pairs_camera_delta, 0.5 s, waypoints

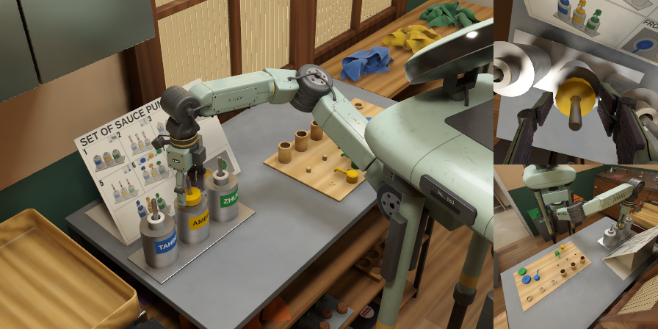R -141 65 1407, 2 80 60, 41 -55 73, 63. Base. Camera 1042, -3 -80 -60

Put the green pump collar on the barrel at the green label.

position x=+58 y=-69 z=-27 grip=+7 | base forward=+0 left=+0 turn_left=+0.0
